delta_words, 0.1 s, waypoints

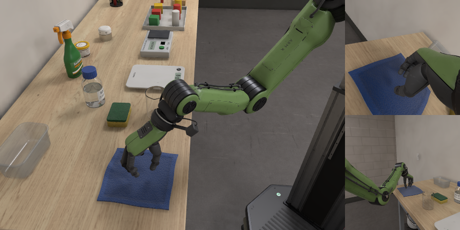R -80 606 509, -2 100 -2, -94 -2 -34, 31, tips 16 23 125, 24 69 126, 6 69 125, -10 40 66. Camera 1551, 0 64 77, 100 1 0

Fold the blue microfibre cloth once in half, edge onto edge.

R left 55 up 15 away 4 tipnear 3 cw 9 tipright 3 close 1t500500500i500500500r500500500
